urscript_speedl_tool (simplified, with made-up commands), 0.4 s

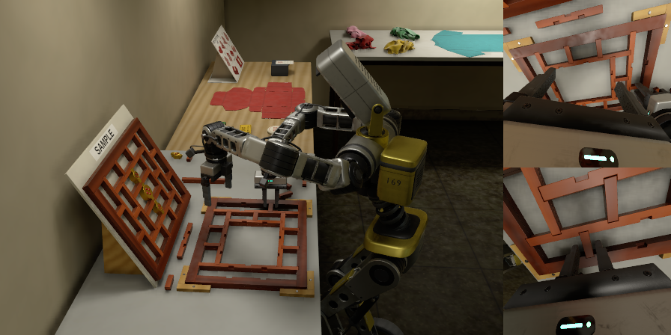R 48 993 1558, 0 100 0, -100 0 9, 29. L -122 849 1399, 0 100 0, 49 0 87, 110. Base. Camera 1028, -1 48 88, 100 2 0

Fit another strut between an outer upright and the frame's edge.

right: speedl(in_tool([-0.106, -0.029, -0.046, 0.01, 0.21, -0.52]), a=5)
right: rq_move(181)
left: speedl(in_tool([0.000, 0.000, 0.000, 0.00, 0.00, 0.00]), a=5)
left: rq_move(0)
set_base([0.000, 0.000, 0.000])
